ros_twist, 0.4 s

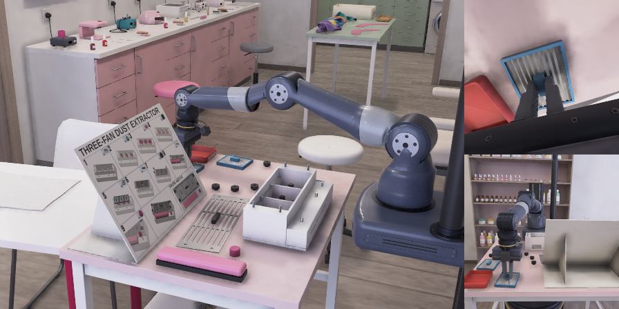R 755 -107 25, 7 -1 -100, 8 100 0, 13. Base. Camera -3 1469 718, 33 -87 -35, -93 -36 2

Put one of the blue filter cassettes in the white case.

twist: {linear: {x: -0.032, y: 0.018, z: 0.043}, angular: {x: 0.00, y: 0.00, z: 0.00}}
gripper: {position: 0.007}
cmd_vel: {linear: {x: 0.000, y: 0.000}, angular: {z: 0.000}}
